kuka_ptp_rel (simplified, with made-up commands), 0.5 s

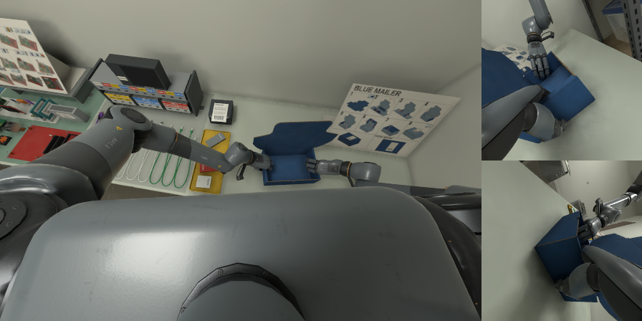R joints 4 76 -74 84 17 37 -23, 352 -373 822, 55 9 -83, 0 99 11, 5, tips 18 49 122, 26 70 124, 6 71 124, -15 72 122. L joints 59 21 -118 83 0 -8 60, 346 -112 820, 4 -4 -100, 0 100 -4, 4, tips 17 -50 120, 26 -70 123, 6 -70 124, -15 -70 121. Torso joints 839. Base. Head -3 69. Camera 105 0 1568, 36 -2 -93, -5 -100 0

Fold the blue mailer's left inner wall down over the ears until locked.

R: PTP_REL {A1 -0.02, A2 0.04, A3 0.04, A4 0.14, A5 0.01, A6 -0.13, A7 -0.02}
R: GRIP(0.0)
L: PTP_REL {A1 -0.11, A2 0.79, A3 0.12, A4 0.61, A5 -0.31, A6 0.05, A7 -0.18}
L: GRIP(0.0)
